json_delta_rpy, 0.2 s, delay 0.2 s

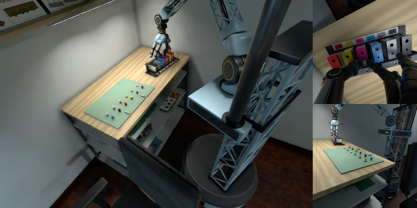R 792 -101 928, -1 5 -100, 11 99 5, 7, tips 0 -17 175, 30 95 176, 0 14 178, -30 95 176. Base. Camera -237 684 1606, 60 -38 -70, -61 -79 -9

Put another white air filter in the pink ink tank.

{"arm": {"grip": 0.07, "thumb": {"thumb_x": 0.0, "thumb_y": -0.9, "thumb_z": 0.2}}}
